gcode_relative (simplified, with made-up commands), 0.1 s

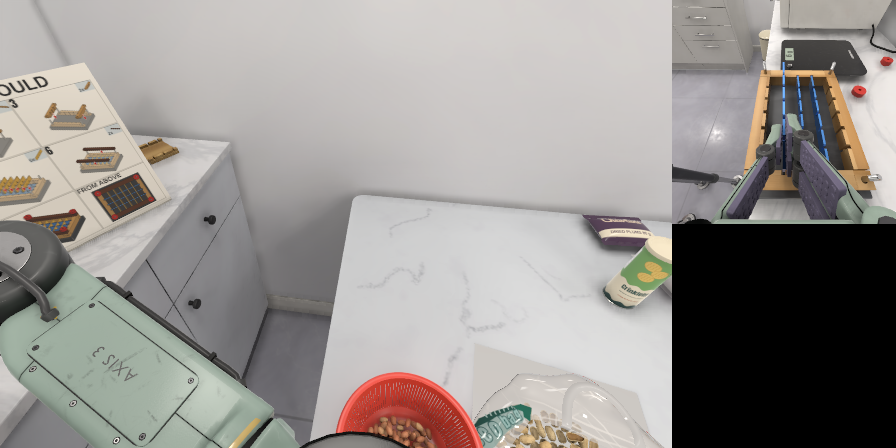R -142 499 83, -77 0 -64, 0 100 0, 2. Base. Head 9 43. Camera 238 12 450, 73 11 -68, 15 -99 0

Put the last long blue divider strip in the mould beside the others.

G91 G1 X-0.2 Y0.0 Z-2.6 A0.0 B0.0 C-0.2 S0.0
